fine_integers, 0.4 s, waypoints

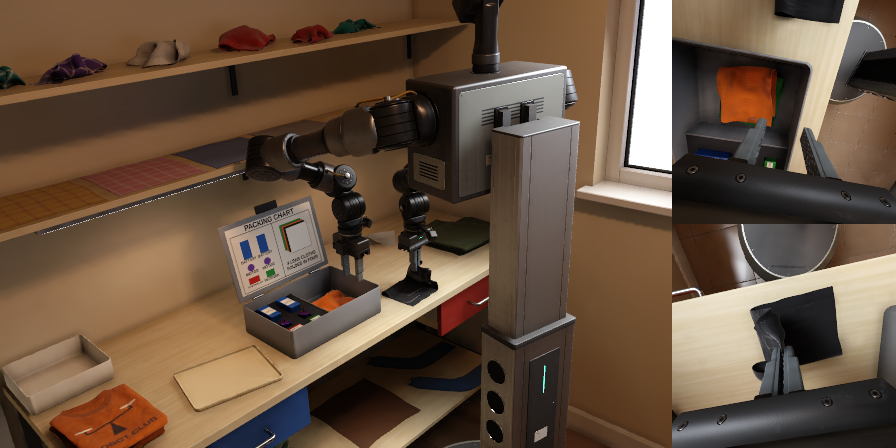R 384 -27 862, 0 1 -100, -25 97 1, 3. L 339 231 932, 0 0 -100, -99 -16 0, 46. Base. Camera -1105 1080 1746, 81 -45 -36, -51 -86 -7
38441,-2712,86160,4033,-31144,-219,279,33882,23122,93163,-23859,20400,6,4588,0,0,0

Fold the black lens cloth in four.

37504,1154,84206,4145,-31159,-41,449,33877,23128,93158,-23860,20400,4,4588,1,0,0
